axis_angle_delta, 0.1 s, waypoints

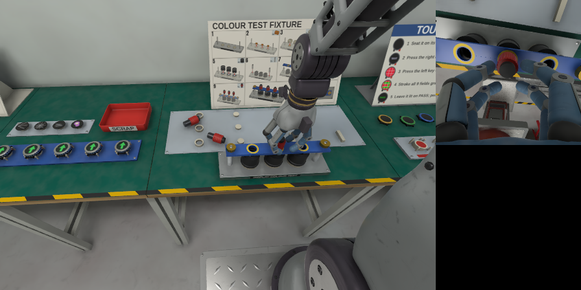R 632 -20 122, 0 0 -100, 16 -99 0, 36, tips 18 -26 147, 18 26 146, -18 20 145, -18 -19 145. Base. Head -4 51. Camera 297 185 546, 63 -4 -78, -7 -100 0

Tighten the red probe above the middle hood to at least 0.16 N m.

position: 0.3 -0.8 0.0; rotation: 0.00 0.00 1.00 29.5; gripper: 3.6; thumb: 0.1 0.1 0.0; index: 0.0 0.1 0.0; middle: 0.0 0.5 0.1; ring: 0.0 -0.6 0.1
base: 0.0 0.0 0.0
head: 0.2 -0.1
